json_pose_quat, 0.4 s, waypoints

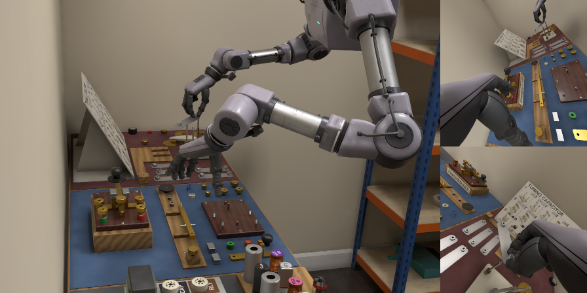R 381 -395 172, 5 1 -100, 92 38 5, 7, tips 15 35 124, 21 58 126, 5 56 124, -12 43 56, -28 40 51. L 369 288 210, 3 -4 -100, -64 77 -5, 96, tips 15 12 123, 26 -105 124, 5 -106 125, -16 -106 122, -40 -102 103. Base. Camera 399 1439 721, -6 -94 -34, -100 4 5
{"right": {"position": [0.381, -0.395, 0.172], "rotation": [0.018, 0.556, 0.831, 0.018], "gripper": 0.007, "thumb": [0.015, 0.035, 0.124], "index": [0.021, 0.058, 0.126], "middle": [0.005, 0.056, 0.124], "ring": [-0.012, 0.043, 0.056], "little": [-0.028, 0.040, 0.051]}, "left": {"position": [0.369, 0.288, 0.210], "rotation": [0.009, -0.340, 0.940, -0.025], "gripper": 0.096, "thumb": [0.015, 0.012, 0.123], "index": [0.026, -0.105, 0.124], "middle": [0.005, -0.106, 0.125], "ring": [-0.016, -0.106, 0.122], "little": [-0.040, -0.102, 0.103]}, "base": [0.000, 0.000, 0.000]}

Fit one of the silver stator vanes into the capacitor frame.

{"right": {"position": [0.403, -0.454, 0.171], "rotation": [0.010, 0.340, 0.940, 0.021], "gripper": 0.000, "thumb": [0.016, 0.048, 0.120], "index": [0.020, 0.048, 0.122], "middle": [0.005, 0.052, 0.122], "ring": [-0.012, 0.042, 0.056], "little": [-0.027, 0.039, 0.051]}, "left": {"position": [0.369, 0.289, 0.210]}}
